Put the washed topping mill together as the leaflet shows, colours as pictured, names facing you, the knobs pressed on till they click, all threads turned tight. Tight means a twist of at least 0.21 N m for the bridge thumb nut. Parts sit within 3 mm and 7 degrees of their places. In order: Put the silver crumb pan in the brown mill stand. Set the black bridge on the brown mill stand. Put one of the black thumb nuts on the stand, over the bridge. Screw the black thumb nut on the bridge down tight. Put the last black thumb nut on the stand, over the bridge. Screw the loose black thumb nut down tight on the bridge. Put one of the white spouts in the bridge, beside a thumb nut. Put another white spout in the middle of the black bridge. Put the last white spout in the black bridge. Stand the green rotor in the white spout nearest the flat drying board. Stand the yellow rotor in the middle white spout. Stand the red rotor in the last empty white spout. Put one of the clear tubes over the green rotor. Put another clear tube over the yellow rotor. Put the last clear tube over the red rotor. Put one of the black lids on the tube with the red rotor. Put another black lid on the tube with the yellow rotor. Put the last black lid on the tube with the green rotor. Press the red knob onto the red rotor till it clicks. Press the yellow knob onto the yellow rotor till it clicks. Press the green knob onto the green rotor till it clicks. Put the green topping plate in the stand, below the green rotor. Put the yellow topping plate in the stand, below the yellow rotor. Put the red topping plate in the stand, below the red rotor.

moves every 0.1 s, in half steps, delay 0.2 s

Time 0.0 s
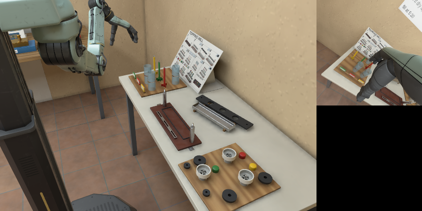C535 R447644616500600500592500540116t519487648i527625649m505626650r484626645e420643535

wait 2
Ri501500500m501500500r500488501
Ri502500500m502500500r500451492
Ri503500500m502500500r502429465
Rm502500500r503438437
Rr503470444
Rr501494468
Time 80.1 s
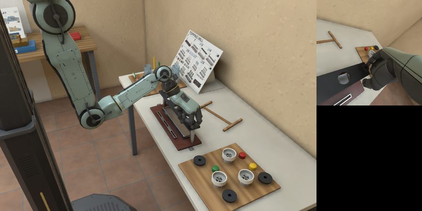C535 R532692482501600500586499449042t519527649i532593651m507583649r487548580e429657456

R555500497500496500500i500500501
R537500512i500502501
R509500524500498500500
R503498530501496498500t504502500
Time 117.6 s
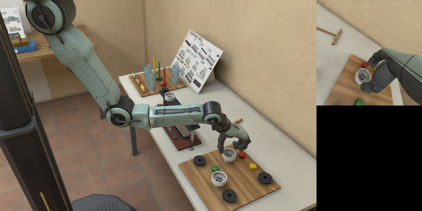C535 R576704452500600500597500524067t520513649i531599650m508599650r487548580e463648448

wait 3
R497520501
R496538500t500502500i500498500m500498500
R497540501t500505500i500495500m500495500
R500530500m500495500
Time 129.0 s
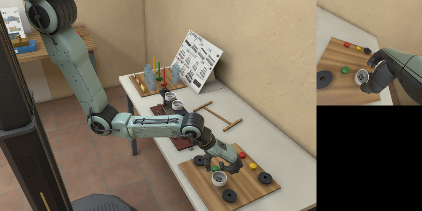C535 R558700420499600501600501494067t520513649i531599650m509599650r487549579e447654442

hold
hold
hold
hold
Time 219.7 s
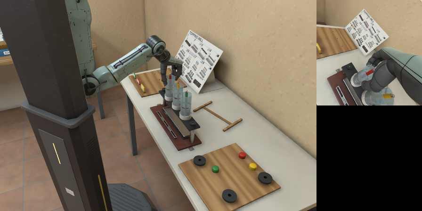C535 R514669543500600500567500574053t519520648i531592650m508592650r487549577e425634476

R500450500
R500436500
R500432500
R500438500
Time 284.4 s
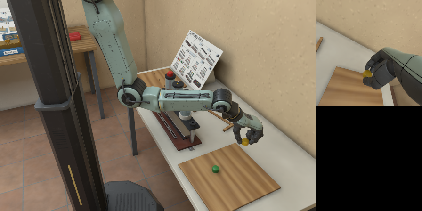C535 R589690454506600500599494512024t519532648i531575650m508576649r486552568e472638465

R438450567502472502500
R436452566502470502500
R436452568502470502500
R436450566502470502500
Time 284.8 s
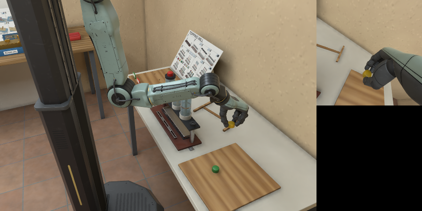C535 R575678468506600501595494532024t519532648i531575650m508576649r486552568e462640468

R436450566502470502500
R438450567502470502500
R436452568502472502500
R436450568502472502500
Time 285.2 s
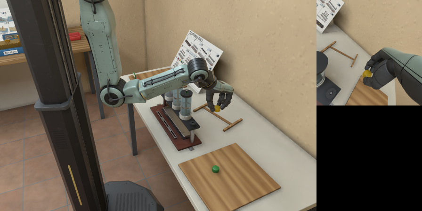C535 R561667482506600502585494552024t519532648i531575650m508576649r486552568e454640469

R436450568502470502500
R438450567502470502500
R438452567502470502500t502513497i498491497
R436452568502470502500
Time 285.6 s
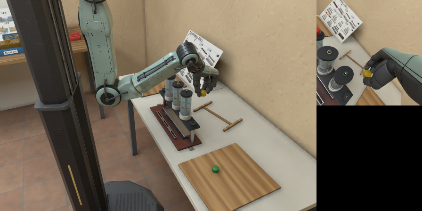C535 R547656497505600503572495569024t519532648i531575650m508576649r486552568e450640469

R435456570502470502500
R433470570502470502500
R436488568502470502500
R453520549502478502500
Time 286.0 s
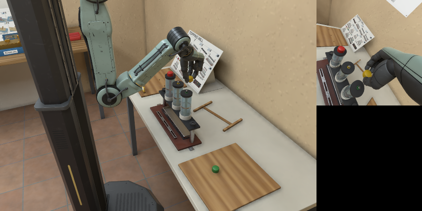C535 R535646510504600503558495581024t519532648i531575650m508576649r486552568e450640469

R475546526502488502500
R490550511
R497538504
R500518500
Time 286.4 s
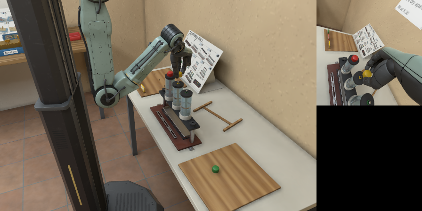C535 R523649522503600503542496591024t520532648i531575650m508576649r486552568e446640467

hold
R500500500
hold
hold
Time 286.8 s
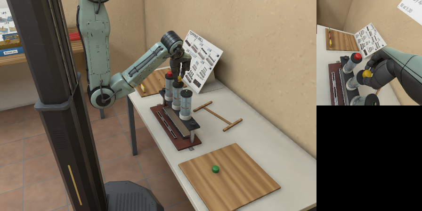C535 R523654523502600504542495591024t520532648i531575650m508576649r486552568e442640466

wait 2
R500502500
R502504500
R502506500
R502508500
R500510500
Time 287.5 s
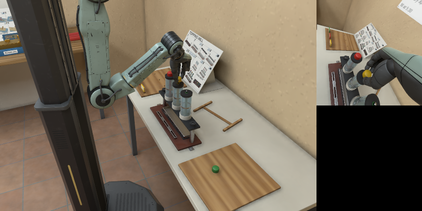C535 R523654523502600504542495591024t520532648i531575650m508576649r486552568e442640466

R500508500
R500508500
R500510500
R500510500
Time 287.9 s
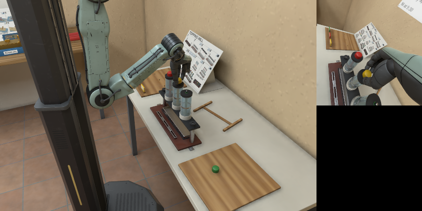C535 R523656523502600504542495591024t520532648i531575650m508576649r486552568e441639466

R500508500
R500506500t502513497m500496499
R500500500
hold
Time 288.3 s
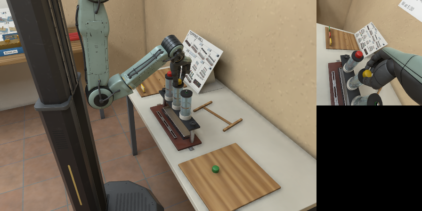C535 R523658523503600504542495591024t519532648i531575650m508575649r486552568e441639465

hold
hold
hold
hold
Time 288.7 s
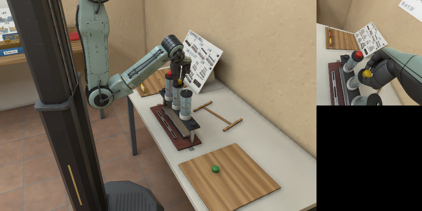C535 R523657523502600504542495591024t520532648i531575650m508575649r486552568e441639465

hold
Rt502520495i498488497m500493498
Rt503525492i497486495m500491496
R500504500t504529490i497484494m500489495
R500506500t504532489i497482493m500487495
R500508500
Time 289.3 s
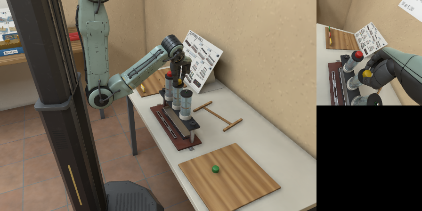C535 R523657523502600504542495591023t520533648i531575650m508575650r486552568e441639465

R500512500i497481493
R500514500m499488495
R500516500
hold
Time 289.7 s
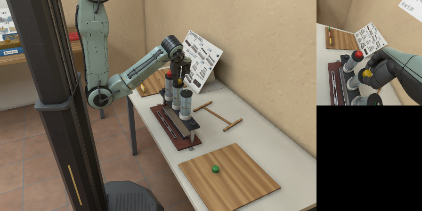C535 R523658523503600505542495591022t521534648i531575650m509575649r486552568e440639465

R500518500
hold
R500518500t502531489i498483494m499487494
R500518500
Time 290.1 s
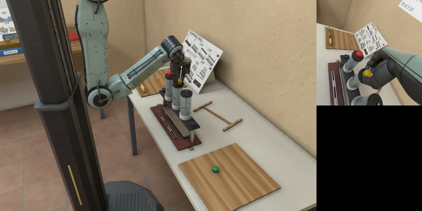C535 R523658523503600505542494591022t521534648i530575650m508574649r486552568e440639465

hold
Rt502528491i497484495m500488495
R500510500t501513497i499493498m500494498
R500500500t500499500i499500500m501500500
R500498500i500501500m500501500
R500498500
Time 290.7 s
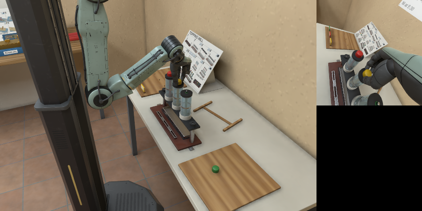C535 R523658523503600504542495591022t521534648i531575650m507575649r486552568e440639465

Rt500500499i500501500m500501500
Rt500499500i500501500m500502500
Rt500495500i500506500m500506500r500499502
Rt499494500i500509499m500508500r500498506
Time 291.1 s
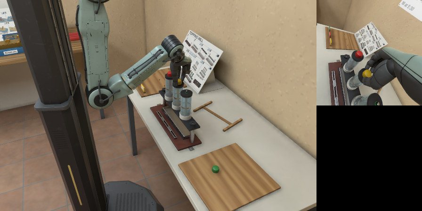C535 R523658523502600504542495591027t521531648i531577650m507577649r486552568e441639465

Rt499496500i500507499
Rt499500501i500503500r501499506
Rm501501500r501499506
Rr501499505
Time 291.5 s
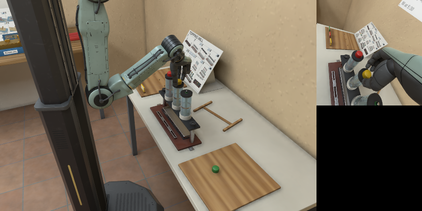C535 R523658523502600504542495591040t520526648i531585650m507584649r486550572e440639465

Rt500501500r500499504
R500486500
R500464500
R507448483500506500500
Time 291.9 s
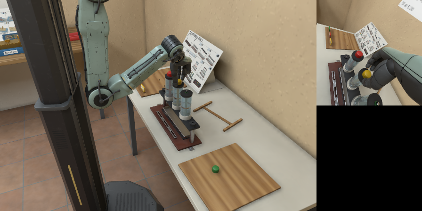C535 R523658523502600504542495591039t520527649i531585650m508585649r487549579e440639465

R517446462500516502500
R526466440500526502500
R534494420500532500500
R535520411500536500500
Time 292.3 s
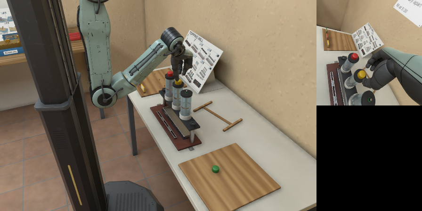C535 R524648519503600505547495588038t520528649i531585650m508585649r487549579e445640467

R538534409498538500500
R538542409498538502500
R538546409498538500500
R538548409498538500500
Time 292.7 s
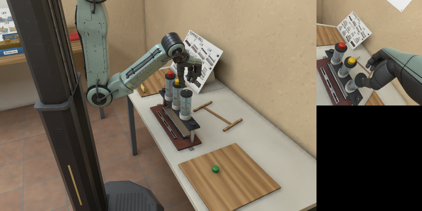C535 R532650501503600505568494573038t520528649i531585650m508585649r487549579e440639469

R538548409496536499500
R538548409496536499500
R537550411498538500500
R537554413498538500500
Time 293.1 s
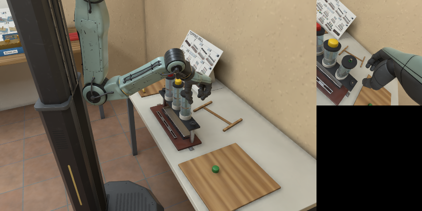C535 R539658483504600504584495555038t520528649i531585650m508585649r487549579e438639472

R537556415496536499500
R534562419496534499500
R531568422498532498500
R530574428498530498500
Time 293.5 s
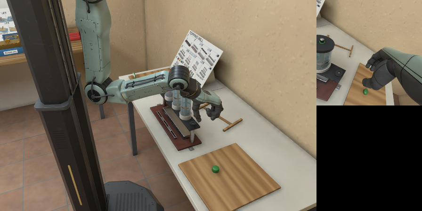C535 R549671462504600502596495527038t520528649i531585650m508585649r487549579e440639473

R527580434496528499500
R523588445496524499500
R518592456498520500500
R511588469498514498500
